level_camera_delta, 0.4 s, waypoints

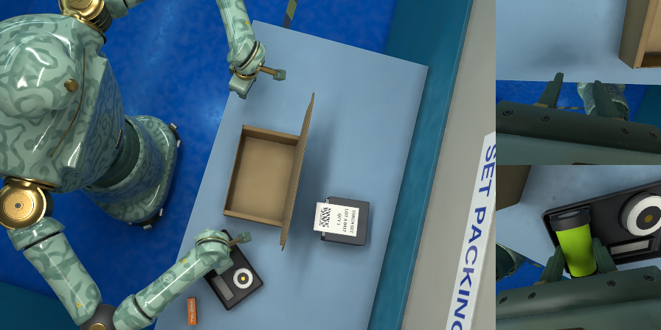R -102 1199 -16, -5 100 -4, 58 0 -81, 43. L -12 1124 433, 1 100 0, -47 1 -88, 48. Base. Camera 1241, -1 98 19, 100 1 0

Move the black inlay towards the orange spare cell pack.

R498511499504500494495 L500500500
